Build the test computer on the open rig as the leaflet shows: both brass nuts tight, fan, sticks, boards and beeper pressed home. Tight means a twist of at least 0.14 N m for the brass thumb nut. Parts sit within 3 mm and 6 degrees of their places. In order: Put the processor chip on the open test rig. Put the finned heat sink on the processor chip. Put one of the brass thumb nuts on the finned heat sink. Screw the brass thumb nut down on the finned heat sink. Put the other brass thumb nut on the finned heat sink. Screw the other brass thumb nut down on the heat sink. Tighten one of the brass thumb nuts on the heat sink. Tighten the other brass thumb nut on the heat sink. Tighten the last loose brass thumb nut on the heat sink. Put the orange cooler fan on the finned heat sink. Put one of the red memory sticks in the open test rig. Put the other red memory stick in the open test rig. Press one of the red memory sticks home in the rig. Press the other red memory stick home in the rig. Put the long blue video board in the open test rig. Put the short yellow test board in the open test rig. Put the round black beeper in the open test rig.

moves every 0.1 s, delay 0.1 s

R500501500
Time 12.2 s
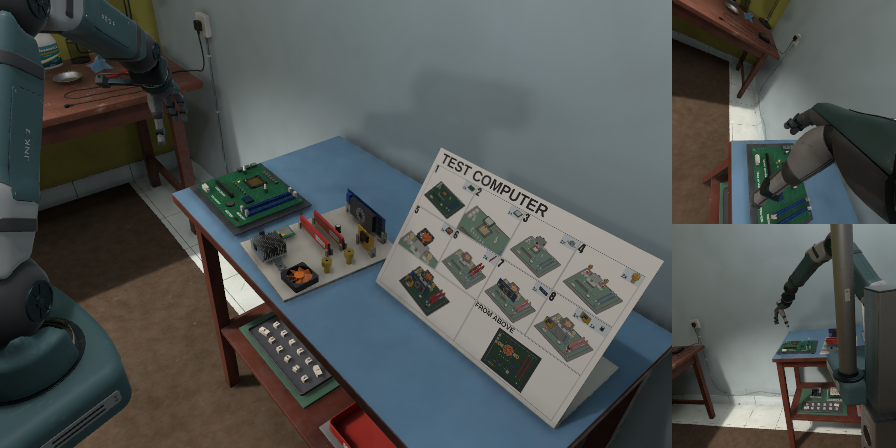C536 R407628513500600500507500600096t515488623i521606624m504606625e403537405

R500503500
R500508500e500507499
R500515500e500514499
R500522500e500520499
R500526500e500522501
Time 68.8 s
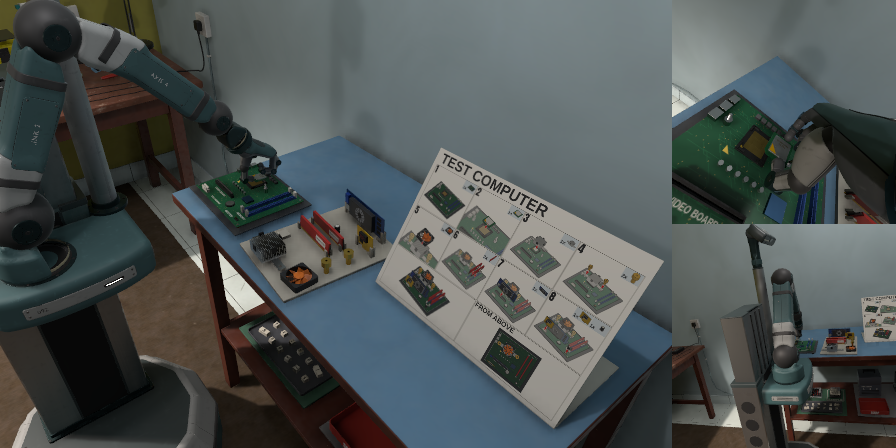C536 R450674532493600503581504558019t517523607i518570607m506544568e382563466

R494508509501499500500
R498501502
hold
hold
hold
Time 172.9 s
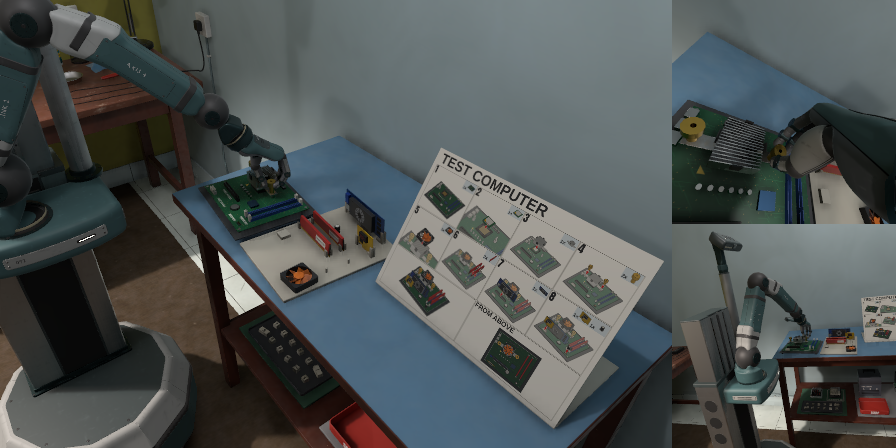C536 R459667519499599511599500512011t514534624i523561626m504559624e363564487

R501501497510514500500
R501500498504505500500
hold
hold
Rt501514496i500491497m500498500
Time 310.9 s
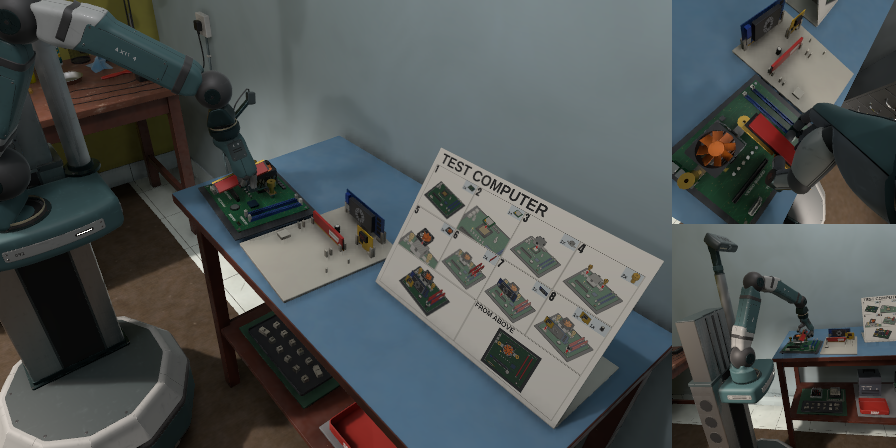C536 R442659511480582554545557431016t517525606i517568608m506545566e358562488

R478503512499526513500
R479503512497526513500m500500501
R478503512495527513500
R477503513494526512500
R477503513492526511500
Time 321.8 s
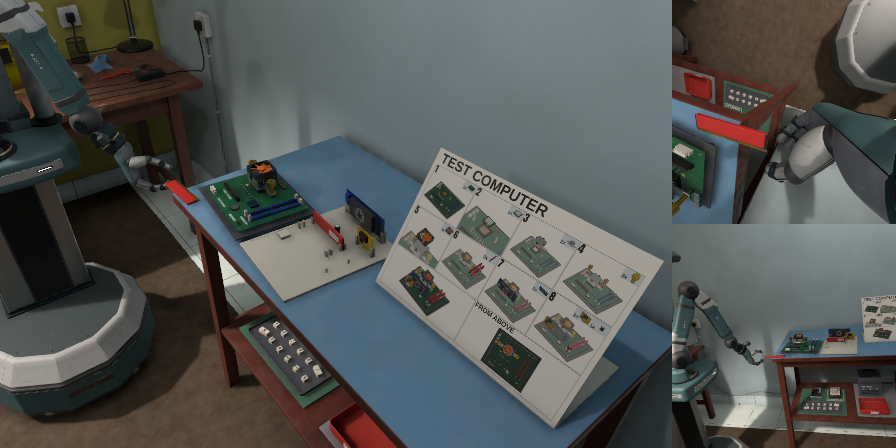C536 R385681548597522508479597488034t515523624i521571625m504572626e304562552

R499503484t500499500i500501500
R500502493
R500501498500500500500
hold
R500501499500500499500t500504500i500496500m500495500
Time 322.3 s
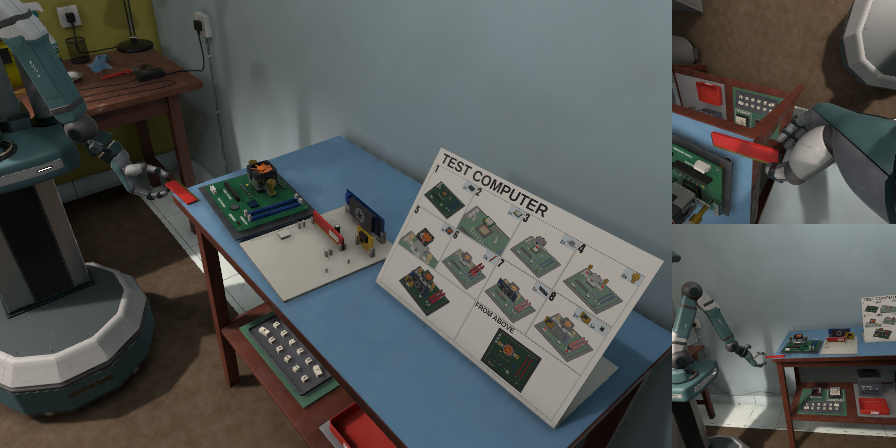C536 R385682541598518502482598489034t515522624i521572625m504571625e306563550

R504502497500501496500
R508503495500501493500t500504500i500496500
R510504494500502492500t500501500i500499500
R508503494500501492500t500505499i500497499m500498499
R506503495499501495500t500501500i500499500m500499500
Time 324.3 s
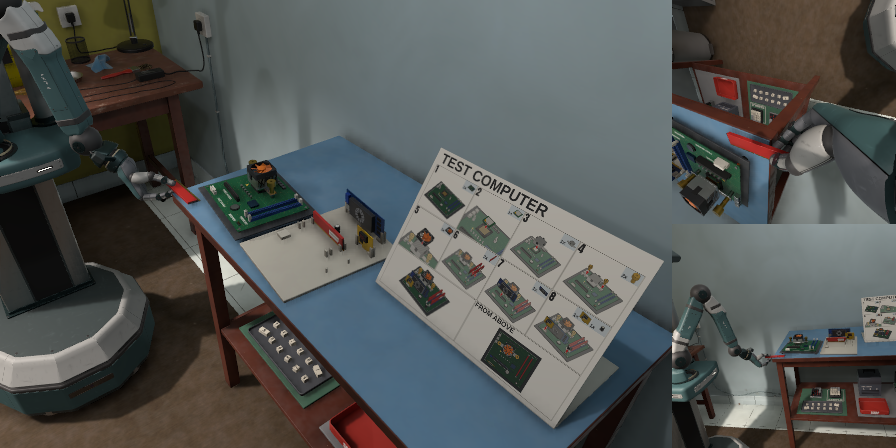C536 R391682537600504499496599488005t516536625i521556626m504555625e315568548

Rt500505498i500496498m500500499
Rt501510497i499493498m500500499
Rt501513496i499492497m500500498
Rt501511497m501498499
Rm501497499
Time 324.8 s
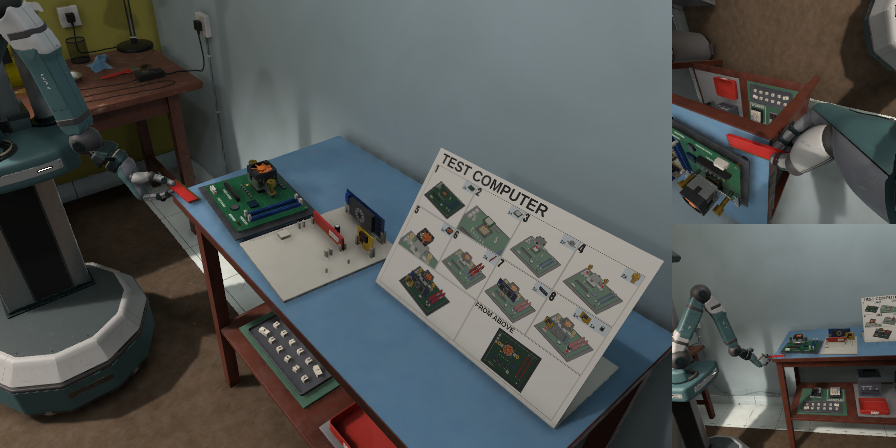C536 R391682537600504499496599488003t515537624i521555626m504555625e315568548

hold
hold
R500496500
R501491499
R506484496498499500500
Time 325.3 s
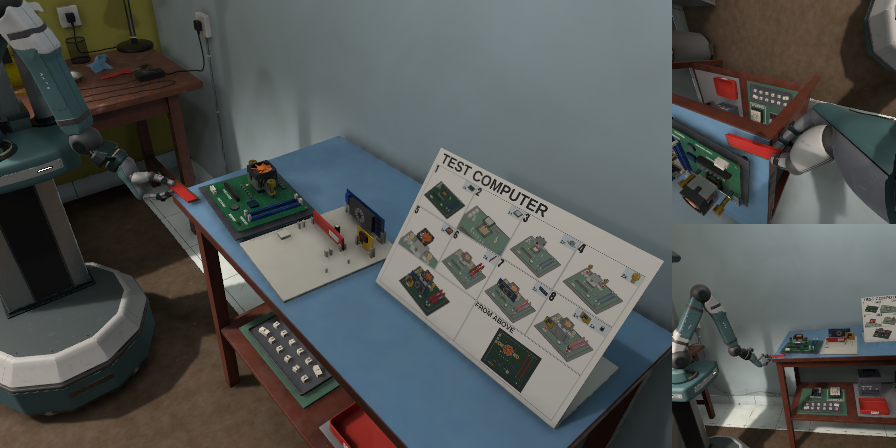C536 R391682537600504499496599488002t515537624i521554625m505555625e314567548

R513478493496499500500
R518475490496499500500
R519475488495499501500
R520475488495498501500
R519476489495498500500
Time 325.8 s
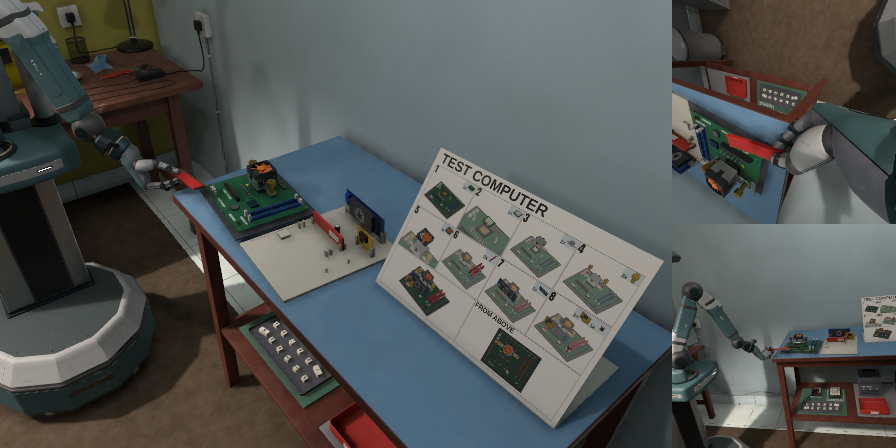C536 R398670534600505501495598482002t515537624i521554625m505555625e306563548

R512485492497499500500
hold
hold
hold
hold
hold
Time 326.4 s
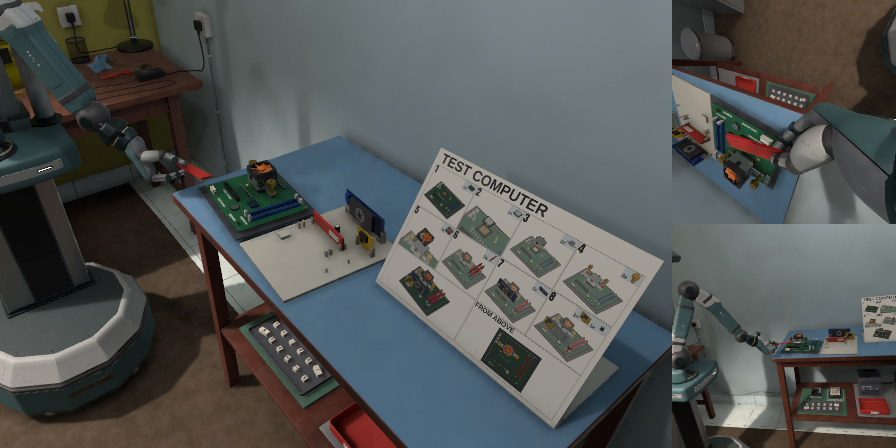C536 R403663530600506502495597477002t515537624i521554625m505555625e302561547

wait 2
B504500500
B515500501
R500502499 B526500503
B528500503
B518500502
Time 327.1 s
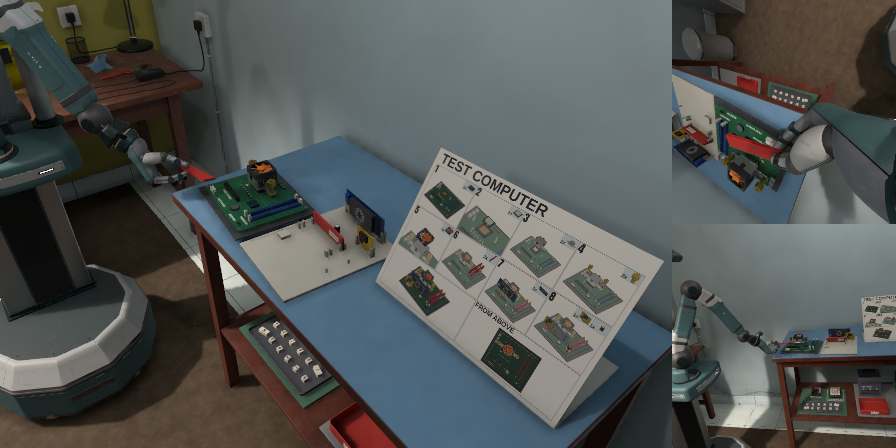C536 R406663526600506502495597477002t515537624i521554625m505555625e306561543

hold
hold
hold
hold
hold
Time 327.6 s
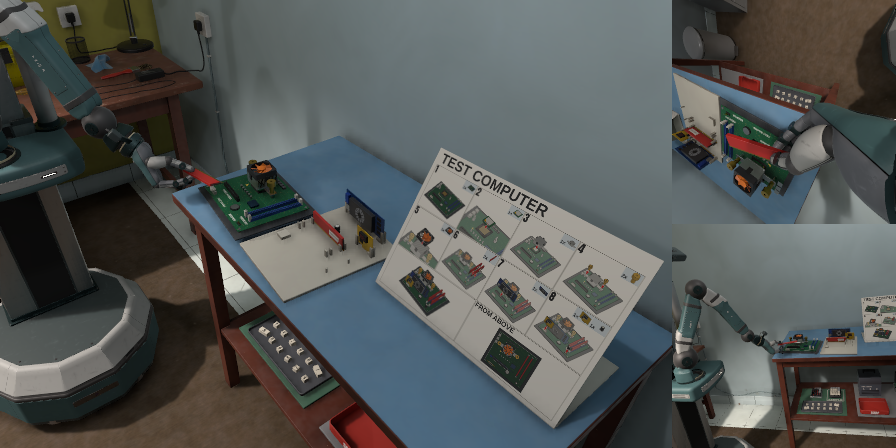C536 R409664523600506503495597477002t515537624i521554625m505555625e309561540

Rt503510497m500496498
hold
hold
R510495494490494501500
R520488489480487502500
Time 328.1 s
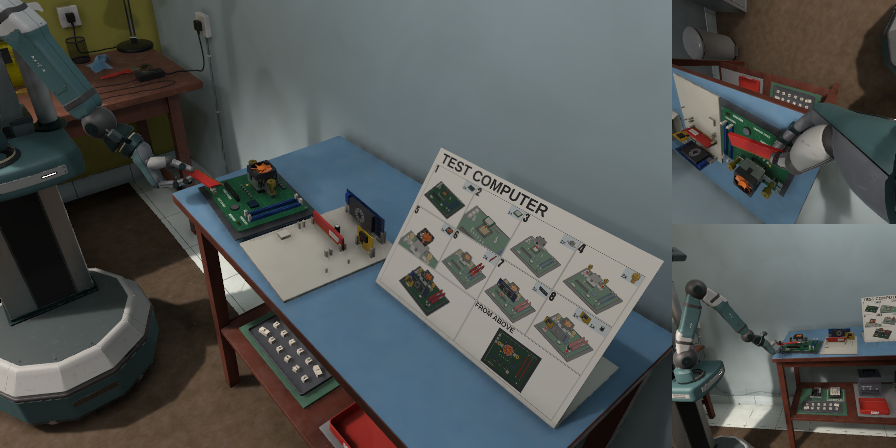C536 R409664523600506503495597477002t516537624i521555625m505554625e309561540

R525487486476484503500
R524488486476484504500
R523490486476484504500
R521492487476484504500
R521495488477484504500
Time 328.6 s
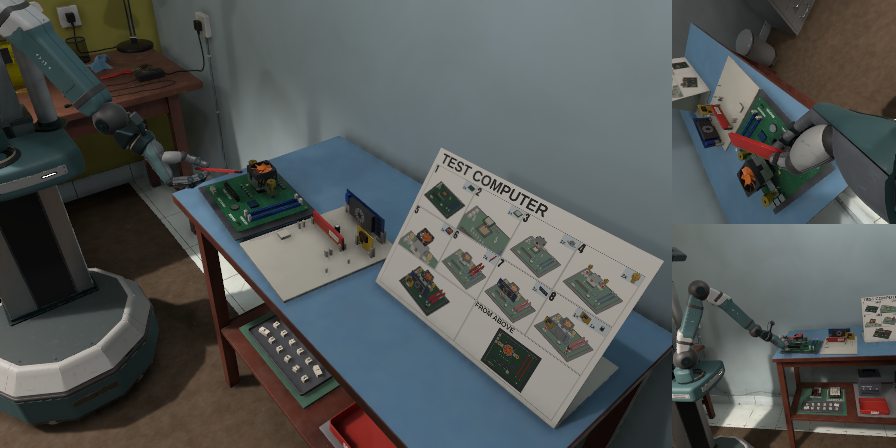C536 R421658518595517525501580440002t516537624i521555625m505554625e312563537

R521496488477484504500
R521497489477484504500
R520497489476484505500t501510497m500498499
R520497489476484505500
R521496489477484505500
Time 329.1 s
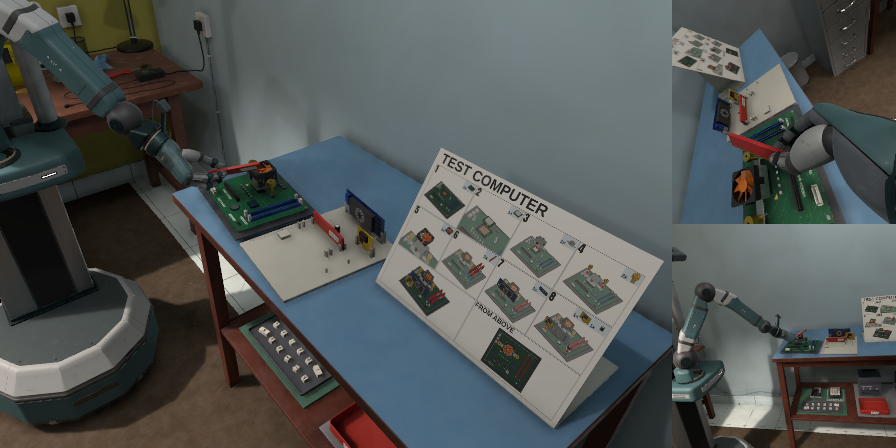C536 R432656513583540540518549415002t516537624i521555625m504554625e317566534

R522498490477484505500
R523500490477484505500
R526503488477484505500
R528507487479485505500
R526512488483488504500
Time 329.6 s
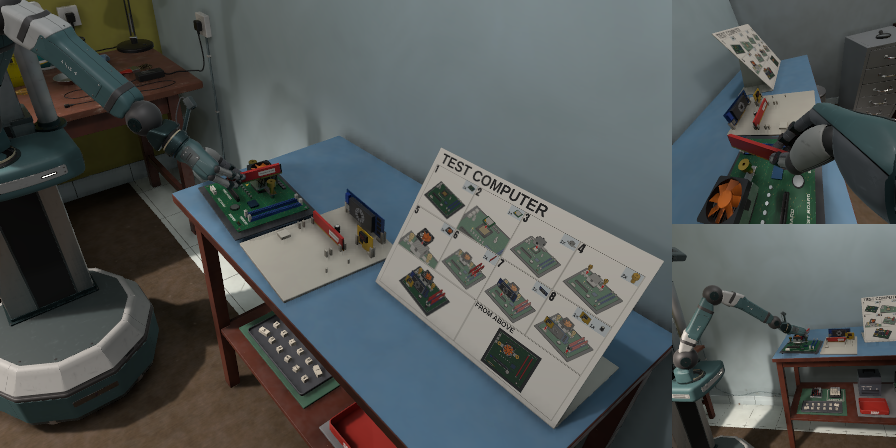C536 R444656507565564540542514410002t516537624i521555625m504554625e325572531

R521516490487491503500
R512518494492495501500
R504517497497498500500
R500511499
hold
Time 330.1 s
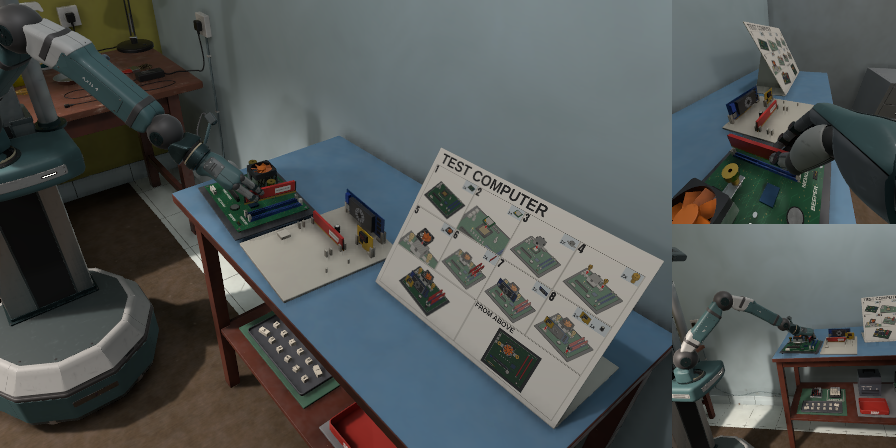C536 R452664503556575535555498416002t516537624i521555625m504554625e334580528

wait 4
R500500501
hold
hold
hold
R500501500498499498500
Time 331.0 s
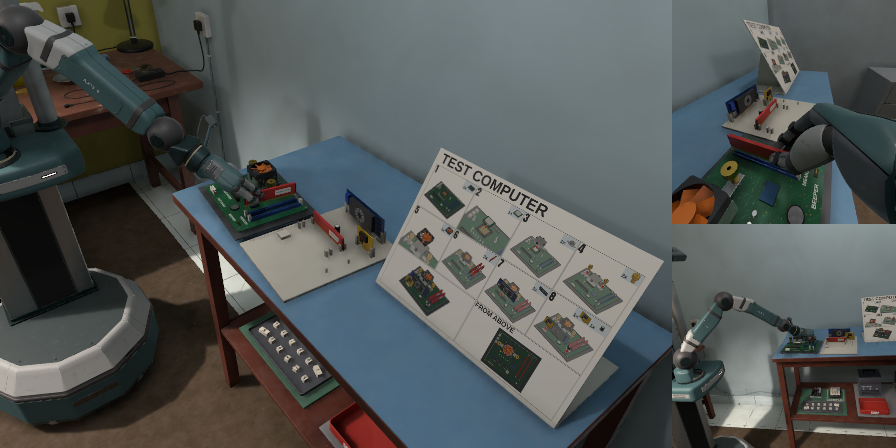C536 R452665503556575535554498416002t516537624i521555625m504554625e334580528

R500501500497498497500
R499501500496498497500
R499501500497498497500t500510497i500493498
R500501500498499498500
hold
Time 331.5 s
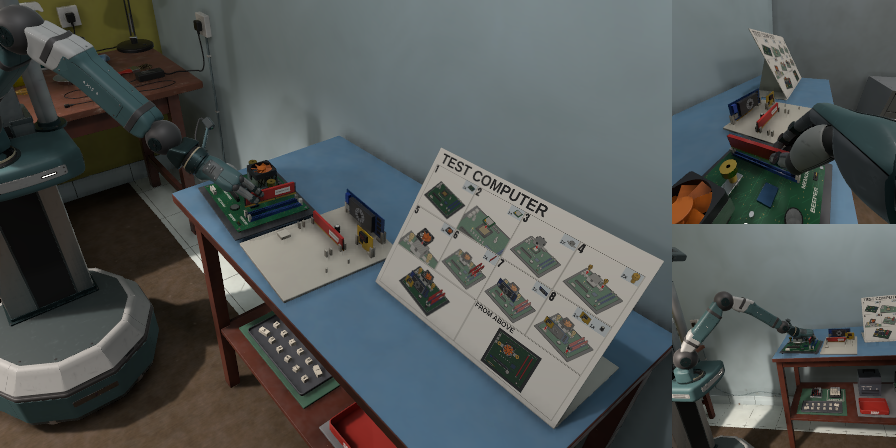C536 R452665503559574532556491418002t516537624i521555626m504554625e334580528

hold
hold
R500502499504502501500
R501503498507504502500
R501502498506504501500
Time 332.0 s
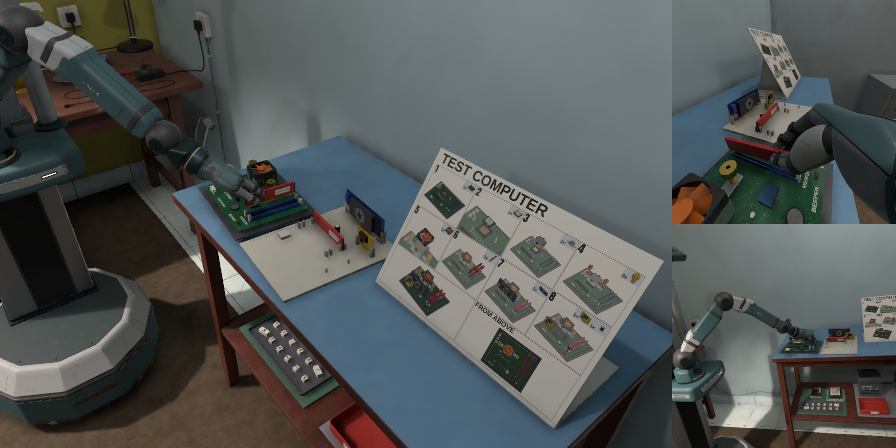C536 R453665502559574534555494417002t515537624i521554626m504555625e334580527

hold
R500500500500500500500
hold
hold
R499501499
R498502499501501500500
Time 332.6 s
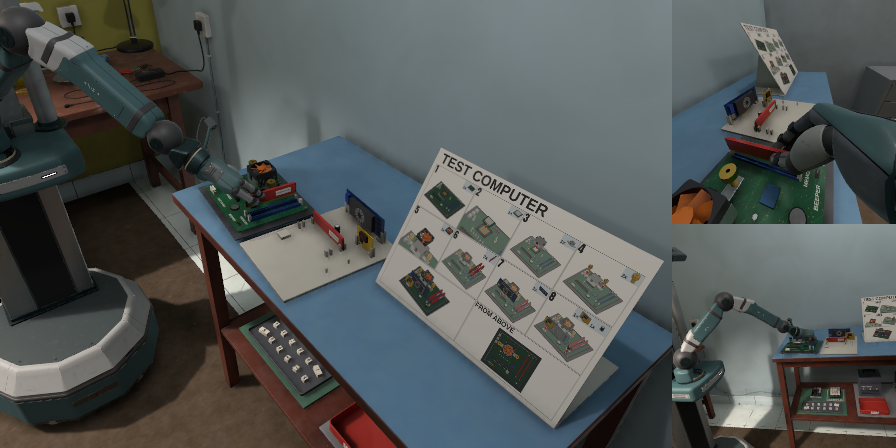C536 R453665502559573535553498415002t515537624i521554626m504555625e335581527

R498503499
R499503499
R500503500
R501503500t502510497
R501503501
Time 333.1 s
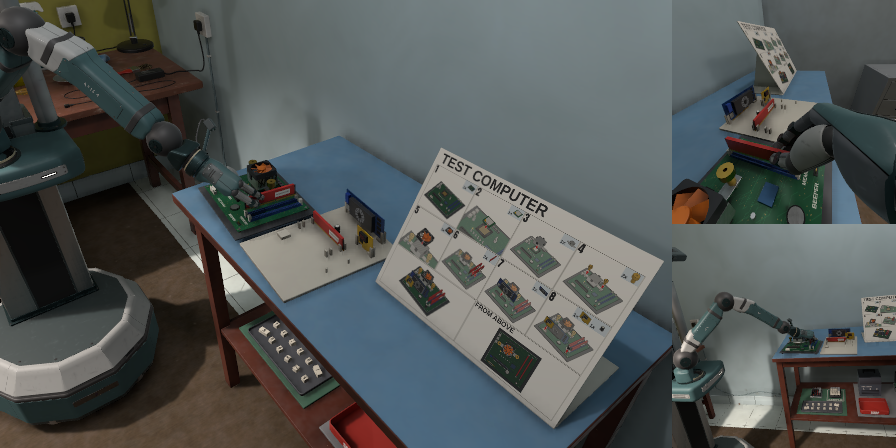C536 R452666502559573535552498415002t515537624i521554626m504555625e335581527

R500503500
R500504500
R499504500
hold
hold
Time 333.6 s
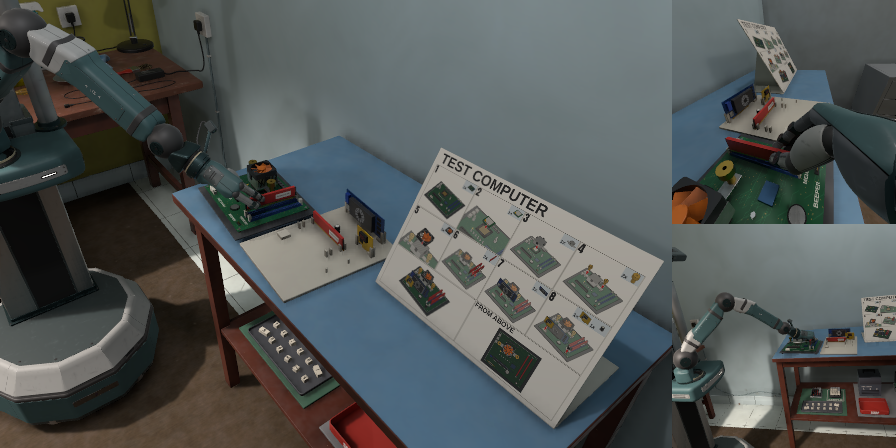C536 R453667502559573535552498415002t516537624i521555626m504554625e335582527

hold
hold
R500502500
R501503500
R500504500
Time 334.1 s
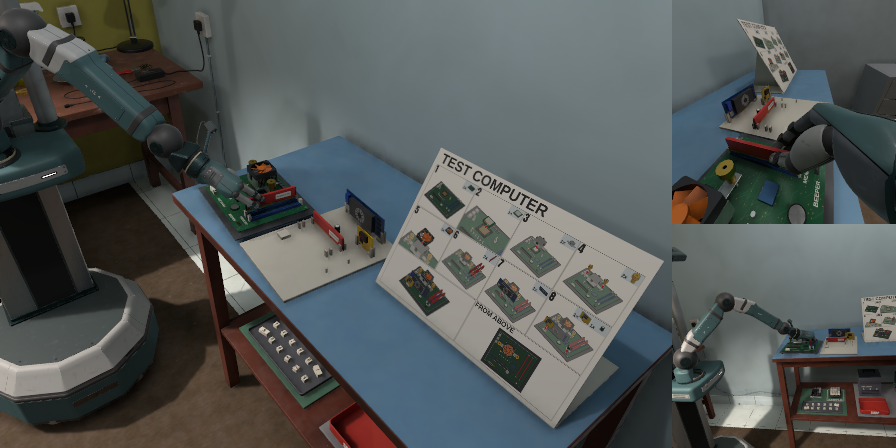C536 R453668502559573535552498415002t516537624i521555626m504554625e336582527

R500504500
R500506500500500499500
R500505500
R500504500500500499500
R500504500500500499500
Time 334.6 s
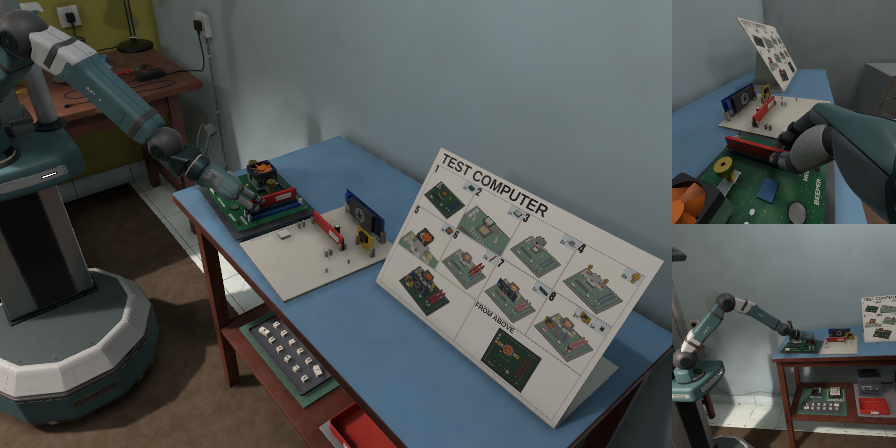C536 R453669502560572535552498415002t516537624i521554626m504554625e336582527

hold
hold
hold
R500502499
R500502500
R499503500
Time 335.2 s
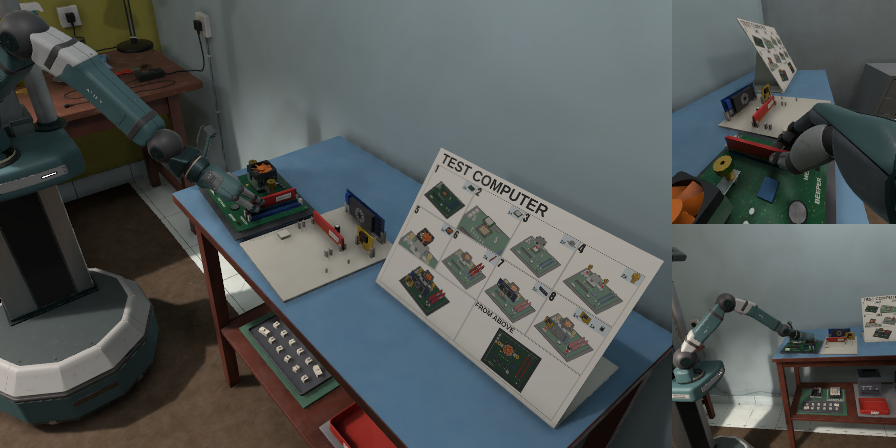C536 R452670502560572535552497415002t516537624i521554626m504554625e336583527

Rt500508497i500495498m500498499
Rt500503499i500498499m500499499
R500501500t500499500i500501500m500501500
Rt500497500i500503500m500503500
Rt500496500i500504500m500504500
